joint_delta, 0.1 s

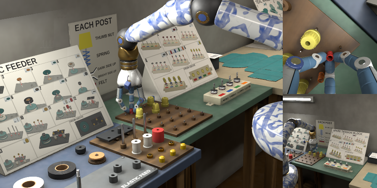R joints -11 64 -26 57 26 64 -7, 673 -13 29, -1 0 -100, 99 -10 -1, 7, tips 0 -15 146, 12 8 146, -4 2 145. Torso joints 520. Base. Camera -34 1266 582, 44 -84 -32, -89 -45 -4

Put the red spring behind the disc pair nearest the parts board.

R500496499500499504501493t500503499i496497498m501500499 B500500500
